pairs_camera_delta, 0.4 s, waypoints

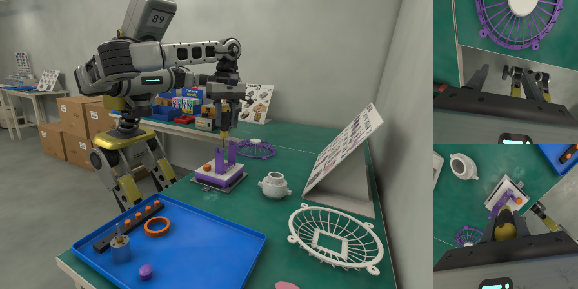R 25 -71 702, -3 94 33, -92 11 -38, 33. L 73 -83 1095, -3 95 33, -51 27 -82, 70. Base. Camera 375, 3 -94 -33

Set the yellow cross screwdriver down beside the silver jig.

R: position x=+0 y=-5 z=-2 rotation rx=+1.1 ry=-32.0 rz=-11.1 grip=-33 | L: position x=+0 y=+0 z=+0 | base forward=+0 left=+0 turn_left=+0.0
